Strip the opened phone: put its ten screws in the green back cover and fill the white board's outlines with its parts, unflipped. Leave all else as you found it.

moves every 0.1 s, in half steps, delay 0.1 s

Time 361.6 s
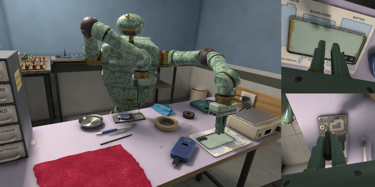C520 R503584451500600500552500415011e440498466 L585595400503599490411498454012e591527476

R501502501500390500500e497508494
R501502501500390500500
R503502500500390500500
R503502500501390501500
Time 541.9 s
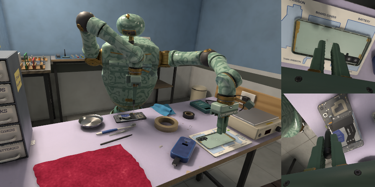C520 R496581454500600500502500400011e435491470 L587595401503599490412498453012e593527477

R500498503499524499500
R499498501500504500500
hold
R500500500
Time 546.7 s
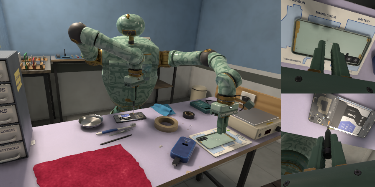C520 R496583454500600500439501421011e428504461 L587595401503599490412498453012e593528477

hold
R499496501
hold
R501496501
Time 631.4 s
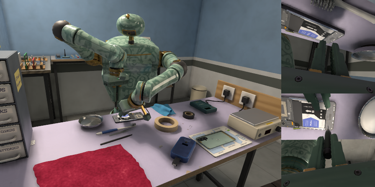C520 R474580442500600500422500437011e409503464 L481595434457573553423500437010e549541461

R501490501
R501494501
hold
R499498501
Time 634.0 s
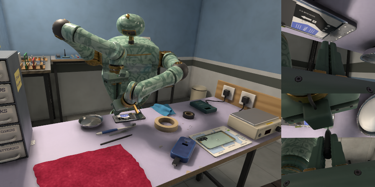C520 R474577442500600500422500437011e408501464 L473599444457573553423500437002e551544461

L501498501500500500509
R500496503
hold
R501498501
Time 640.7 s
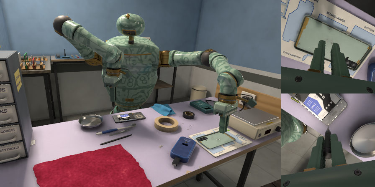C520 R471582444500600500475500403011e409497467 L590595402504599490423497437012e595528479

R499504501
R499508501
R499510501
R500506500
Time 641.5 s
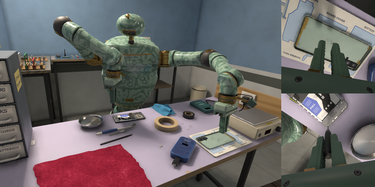C520 R470584444500600500475500403011e409498466 L590595402504599490423497437012e595528479

hold
R501496501
R501498501
R500502500
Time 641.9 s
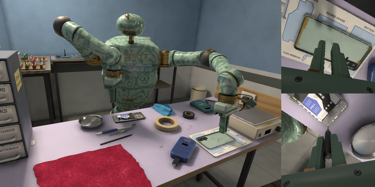C520 R470583444500600500475500403011e409498466 L590595402504599490423497437012e595528479

hold
R499502501
hold
hold
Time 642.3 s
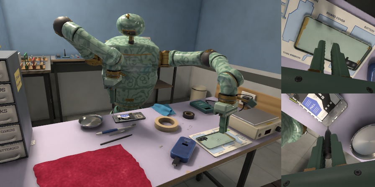C520 R470584444500600500475500403011e409498466 L590595402504599490423497437012e595528479

R500502500500484500500
R500502500500464500500
R499502501500444500500
R500502503500428500500
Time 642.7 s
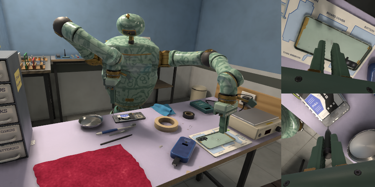C520 R470584444500600500493500400011e409499466 L590595402504599490423497437012e595528479

R501502501500410500500
R501502501501396501500
R500502503501392501500
R500502503501392501500
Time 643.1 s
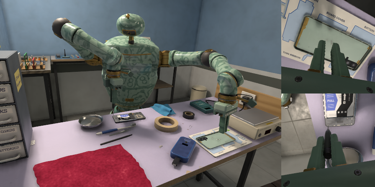C520 R470584444500600500559500419011e408500465 L590595402504599490423497437012e595528479

R500502503501390501500
R500502503501390501500
R499502501501392501500e499504499
R499502501501392501500 Le499494501
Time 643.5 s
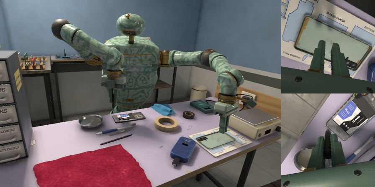C520 R470584444500600499599500487011e407501465 L590595402504599490423497437012e595528479

R499502501501392501500
R497502503501392501500
R497502503501392501500
R499502501501392501500
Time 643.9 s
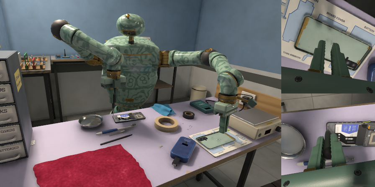C520 R470584444500600499578500563011e406502465 L590595402504599490423497437012e595527479

R499502501501392501500e501502499
R499502501500392503500
R499502501500390503500
R499502501500390503500
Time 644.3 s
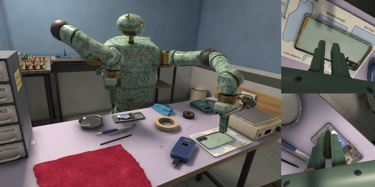C520 R470584444500600499508501600011e406503465 L590595402504599490423497437012e595527479

R499502501501392501500
R499502501501392501500
R499502501501392501500e501496501
R499502501500392503500
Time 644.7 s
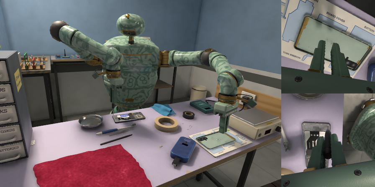C520 R470584444501600500433501574011e405504464 L590595402504599490423497437012e595527479

R500502500500392503500
R500502500500390503500
R500502500501392501500
R500502500501392501500
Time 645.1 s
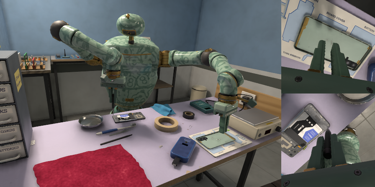C520 R470584444500600500400500502011e406503464 L590595402504599490423497437012e594527479

R500502500501392501500
R500502500500398500500
R500502500500436500500
hold
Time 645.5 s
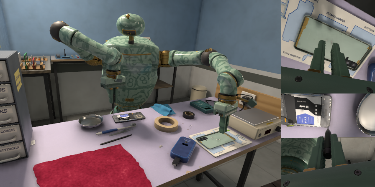C520 R470584444500600500425500433011e405504464 L590595402504599490423497437012e594527479

hold
hold
R499496501
R499492501
R499490501499512499500
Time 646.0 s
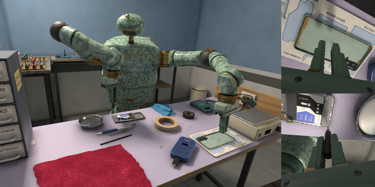C520 R470584444500600500428500430011e405504464 L590595402504599490423497437012e594527479

R500490503500532500500e501492504
R501492501500566500500e504490504
R500494500499598499500e501492504
R499496501499614499500
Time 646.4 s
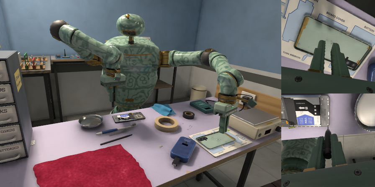C520 R470582444500600500412500452011e405503465 L590595402504599490423497437012e595527479

R500498503499616499500
R501500501499616499500
R500500503499616499500e503494503
R499498501499616499500
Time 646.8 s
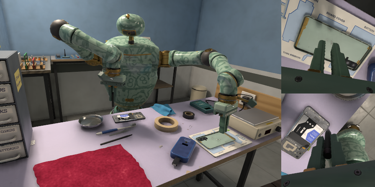C520 R470582444500600500407500536011e405502465 L590595402504599490423497437012e595527479

R500498500499616499500
R501498501499616499500
R500500503499616499500
R500498503499616499500e503494503
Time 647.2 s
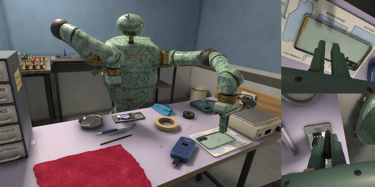C520 R470582444500600500468500595011e406501465 L590595402504599490423497437012e595527479

R500498503499616499500
R501498501499616499500
R500500500499616499500e508492503
R500500500499616499500
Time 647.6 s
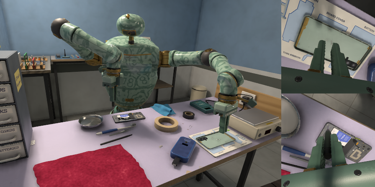C520 R470581444500600500553500585011e406500466 L590595402504599490423497437012e595527479

R500498500499616499500
R499498501499616499500
R499498501499618499500
R501498501499616499500
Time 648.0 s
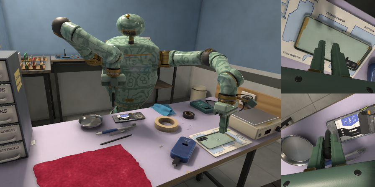C520 R470582444500600500599500513011e407499466 L590595402504599490423497437012e595527479

R501500501500616500500e510488505
R500500500500616500500
R500498500499616499500
R499498501499618499500e494508497
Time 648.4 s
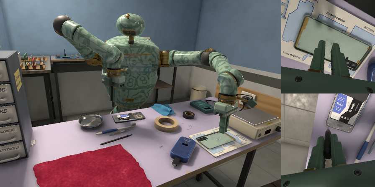C520 R470582444500600500573500432011e409497467 L590595402504599490423497437012e594527479

R499498501499616499500
R499500501499616499500
R500498503500608500500
R500498503500568500500
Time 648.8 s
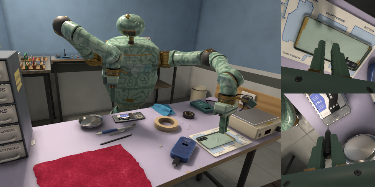C520 R470582444500600499494499400011e408498467 L590595402504599490423497437012e595527479

R500498500500524500500
hold
hold
R500506503
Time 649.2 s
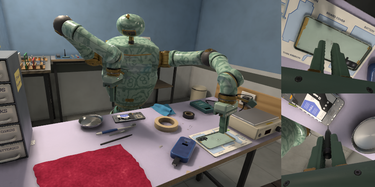C520 R470581444500600500464500407011e409497467 L590595402504599490423497437012e595527479

R499512501
R499510501
R499506501499500499500
hold
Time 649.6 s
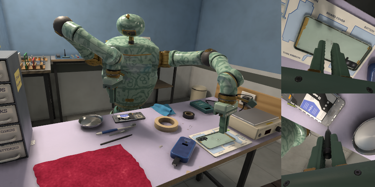C520 R470583444500600500464500407011e409498467 L590595402504599490423497437012e595527479

hold
R501500501
hold
R500500500500498500500
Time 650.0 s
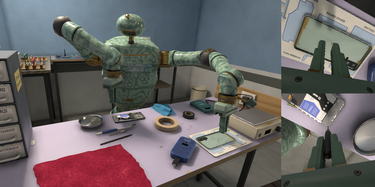C520 R470584444500600500464500407011e408498467 L590595402504599490423497437012e595527479

R500502500500484500500
R500502500500466500500
R500502500500444500500
R500502500500426500500
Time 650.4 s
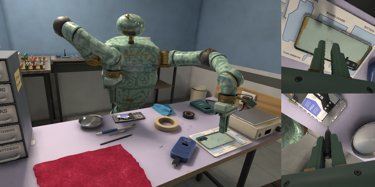C520 R470584444500600500476500403011e408499466 L590595402504599490423497437012e595527479

R501502501500410500500
R501502501501396501500
R500502503501390501500
R500502503501388501500
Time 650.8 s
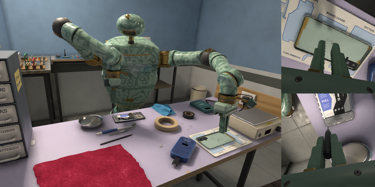C520 R470584444500600500540500408011e408500466 L590595402504599490423497437012e595527479

R500502503503388500500
R500502503503388500500e499502499
R500502503501390501500
R500502503501388501500
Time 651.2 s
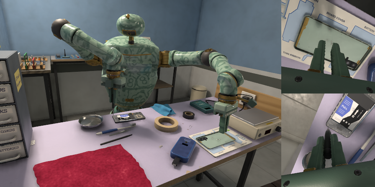C520 R470584444500600500595500468011e407501465 L590595402504599490423497437012e595527479

R500502503501390501500
R499502501503390500500
R499502501503388500500
R497502503501390501500
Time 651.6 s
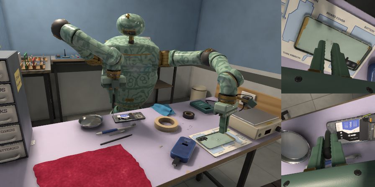C520 R470584444500600499587500549011e406502465 L590595402504599490423497437012e594527479

R497502503501390501500
R499502501501390501500e500500500
R499502501501390501500
R499502501500388503500
